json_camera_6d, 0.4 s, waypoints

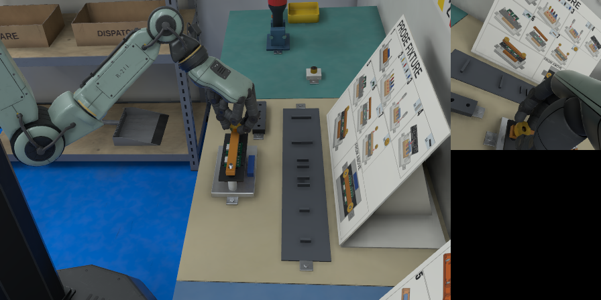R 20 -60 1171, 8 78 62, 92 18 -34, 16, tips 15 39 148, 33 72 149, 8 75 149, -13 52 68. Camera 771, -8 -78 -62
{"arm": {"position": [0.020, -0.060, 1.171], "rotation": [0.379, -0.600, 0.705, 0.922, 0.180, -0.342], "gripper": 0.016, "thumb": [0.015, 0.039, 0.148], "index": [0.033, 0.072, 0.149], "middle": [0.008, 0.075, 0.149], "ring": [-0.013, 0.052, 0.068]}}

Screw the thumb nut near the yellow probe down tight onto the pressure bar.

{"arm": {"position": [0.021, -0.059, 1.170], "rotation": [0.244, -0.620, 0.746, 0.967, 0.093, -0.239], "gripper": 0.021, "thumb": [0.016, 0.036, 0.148], "index": [0.033, 0.077, 0.149], "middle": [0.009, 0.079, 0.149], "ring": [-0.013, 0.051, 0.068]}}
